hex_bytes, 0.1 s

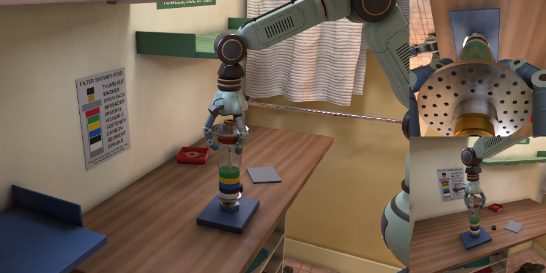R 59 386 1014, 0 100 0, -54 0 84, 58, tips 0 -41 146, 31 17 146, -32 17 146. Base. Camera 599, 0 34 94, 100 1 0

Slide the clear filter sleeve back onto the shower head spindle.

8017F881D7F6815713B24800800800800800800800800800800800800
